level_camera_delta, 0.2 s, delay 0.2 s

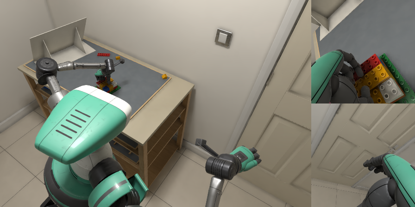R 305 741 410, 22 96 16, 78 -27 56, 96, tips 15 -12 123, 21 106 124, 4 106 125, -13 107 122, -28 104 102. L -303 1006 1135, 1 100 -1, 70 -1 -72, 11, tips 18 -28 106, 18 -64 108, 7 -45 64, -10 -42 57, -22 -42 52. Base. Camera 1071, 1 73 69, 100 -2 0

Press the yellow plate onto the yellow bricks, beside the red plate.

R500500500 L500497500500500500499t499499500i499500500m500501510r500502509l502503508 B500500500
